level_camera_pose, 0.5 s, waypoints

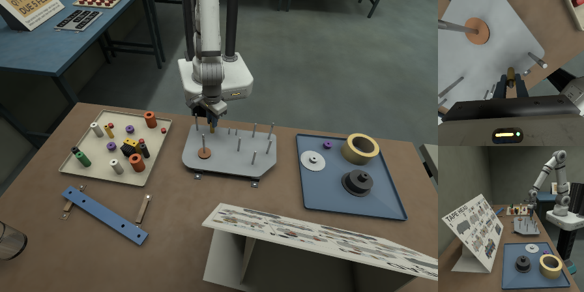R -17 631 599, 0 100 0, -68 0 74, 17. Base. Camera 721, 1 79 61, 100 -2 0
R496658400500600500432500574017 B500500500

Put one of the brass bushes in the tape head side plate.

R496658400501600500432500574032
